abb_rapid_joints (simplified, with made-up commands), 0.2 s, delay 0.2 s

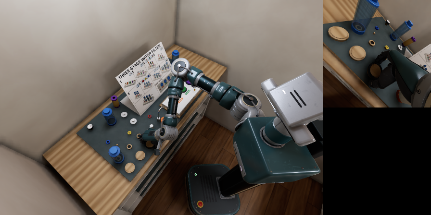R joints 91 49 -121 122 36 -77 115, 483 -168 27, 0 0 -100, 91 -42 0, 65, tips 15 7 124, 24 87 125, 7 87 125, -10 41 66, -22 39 59. Torso joints 671. Base. Camera 429 215 954, -2 -57 -82, -100 5 0
MoveAbsJ [90.9,49.0,-120.7,122.5,35.7,-76.9,114.5], v10, fine, tool0;
g_MoveTo 65.5;
Set_thumb [14.9,6.7,124.1];
Set_index [23.5,87.1,125.2];
Set_middle [6.8,87.4,125.1];
Set_ring [-9.5,40.7,66.0];
Set_little [-21.6,38.8,59.4];
Set_torso [670.9];
Set_base [0.0,0.0,0.0];

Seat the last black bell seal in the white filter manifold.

MoveAbsJ [91.1,49.2,-120.5,122.7,36.0,-77.1,114.4], v10, fine, tool0;
g_MoveTo 54.1;
Set_thumb [14.9,12.7,124.0];
Set_index [23.5,81.1,125.2];
Set_middle [6.6,82.4,125.1];
Set_ring [-9.5,40.7,66.1];
Set_little [-21.3,38.8,58.7];
Set_base [-0.1,-0.1,0.0];
